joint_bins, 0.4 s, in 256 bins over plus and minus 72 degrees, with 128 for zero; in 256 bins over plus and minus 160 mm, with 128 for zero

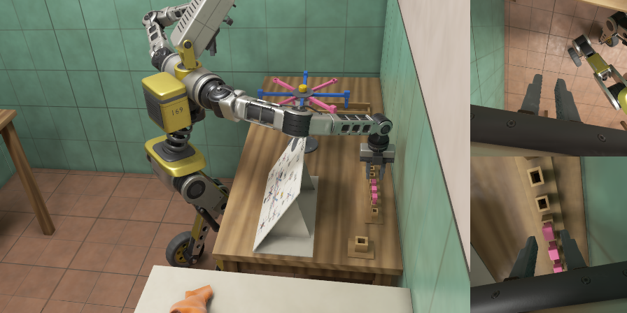R joints 104 76 -122 62 -78 75 -62, 403 -603 102, 0 0 -100, 72 -70 0, 34. L joints 127 71 -96 125 117 -106 11, 304 276 316, 0 0 -100, -73 -69 0, 20. Torso joints 355. Base. Camera -673 -1497 1165, 41 71 -58, 83 -55 -8

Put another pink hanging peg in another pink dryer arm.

122 126 128 127 131 122 128 79 128 128 128 128 128 128 128 46 128 128 128 128
